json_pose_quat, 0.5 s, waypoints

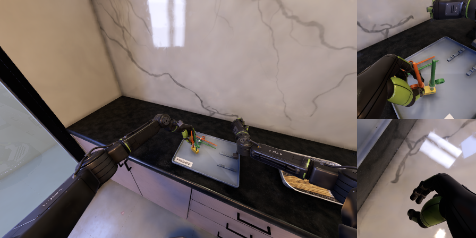R 603 -452 134, 49 -86 -15, 87 49 -1, 18, tips 15 31 124, 23 63 125, 7 63 125, -10 40 66, -21 39 59. L 548 -129 90, -33 -35 -88, -69 72 -3, 0, tips 16 -37 124, 24 -57 125, 7 -45 63, -10 -43 56, -22 -42 51. Base. Camera 110 -11 606, 78 -8 -62, -10 -100 0
{"right": {"position": [0.603, -0.452, 0.134], "rotation": [0.561, 0.380, 0.658, -0.329], "gripper": 0.018, "thumb": [0.015, 0.031, 0.124], "index": [0.023, 0.063, 0.125], "middle": [0.007, 0.063, 0.125], "ring": [-0.010, 0.040, 0.066], "little": [-0.021, 0.039, 0.059]}, "left": {"position": [0.548, -0.129, 0.090], "rotation": [0.223, 0.357, -0.901, 0.105], "gripper": 0.000, "thumb": [0.016, -0.037, 0.124], "index": [0.024, -0.057, 0.125], "middle": [0.007, -0.045, 0.063], "ring": [-0.010, -0.043, 0.056], "little": [-0.022, -0.042, 0.051]}, "base": [0.000, 0.000, 0.000]}

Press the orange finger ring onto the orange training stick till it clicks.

{"right": {"position": [0.603, -0.452, 0.135], "rotation": [0.561, 0.380, 0.657, -0.329], "index": [0.023, 0.064, 0.125], "middle": [0.007, 0.064, 0.125]}, "left": {"position": [0.548, -0.128, 0.094], "rotation": [0.223, 0.357, -0.901, 0.104], "thumb": [0.017, -0.039, 0.123], "index": [0.016, -0.055, 0.124], "middle": [0.007, -0.045, 0.065], "ring": [-0.010, -0.042, 0.058], "little": [-0.021, -0.041, 0.052]}}
